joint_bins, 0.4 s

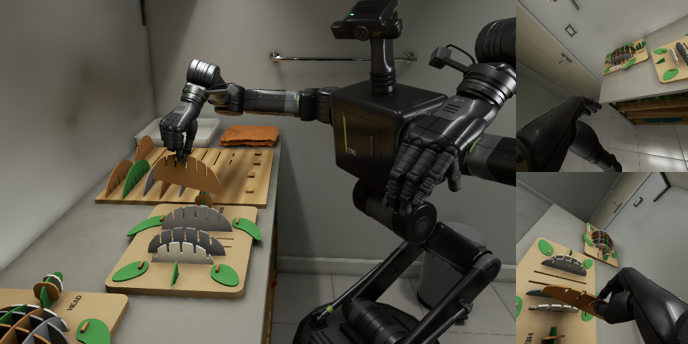R joints 98 42 -64 100 77 -76 20, 566 -123 995, 9 2 -100, 80 59 9, 0, tips 15 38 124, 17 54 125, 7 43 69, -10 41 61, -21 41 55. L joints 25 95 31 103 97 -98 16, 378 472 1109, 0 0 -100, -100 0 0, 96, tips 15 12 123, 21 -106 124, 4 -106 125, -13 -107 122, -28 -104 102. Torso joints 182. Base. Camera 818 863 1362, -39 -84 -38, -90 43 -1

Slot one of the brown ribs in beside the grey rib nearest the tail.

130 81 119 81 139 143 85 0 128 128 128 128 128 128 128 128 128 128 128 128 128 128 128 128 128 128 128 128 128 128 255 128 128 128 128 128 128 128 128 128 128 128 128 128 128 128 128 128 128 128
